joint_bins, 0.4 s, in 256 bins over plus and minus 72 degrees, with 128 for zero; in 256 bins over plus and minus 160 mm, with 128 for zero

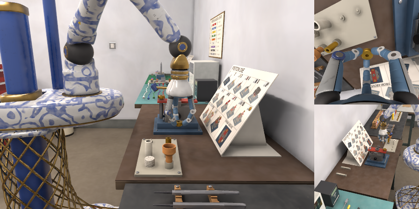R joints 65 38 35 114 -35 39 -34, 397 -252 93, -1 -1 -100, 89 45 -1, 24, tips 0 -19 146, 18 10 146, -18 10 146. Torso joints 571. Base. Camera 156 -967 337, 22 95 -24, 97 -23 -1

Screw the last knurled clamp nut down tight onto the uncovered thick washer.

128 131 143 123 120 138 89 17 128 128 128 128 128 128 128 128 128 128 128 128 128
